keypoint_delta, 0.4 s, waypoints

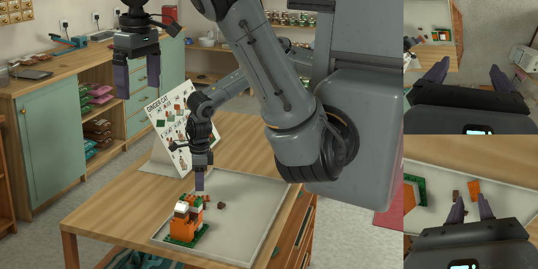R -4 761 1401, 1 100 -1, -3 1 100, 33. L -136 298 991, 0 100 0, -53 0 -85, 94. Base. Camera 831, 0 38 92, 100 0 0

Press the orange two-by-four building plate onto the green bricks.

R504519510502501502499500502 L500500500 B500500500
